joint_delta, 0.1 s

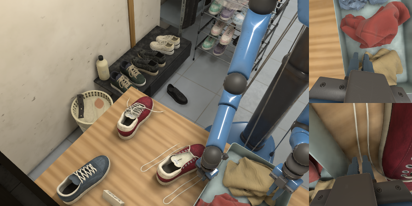R joints -33 48 28 0 -76 30, 580 109 837, 0 0 -100, 5 -100 0, 13. L joints 19 6 128 0 -110 -19, 474 351 1012, 37 13 -92, 2 -99 -13, 13. Torso joints 720. Base. Camera 1045 342 2039, -35 -47 -81, -82 57 2

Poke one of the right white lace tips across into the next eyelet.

R502504469501534513500 L500500501500500500500 B500500500
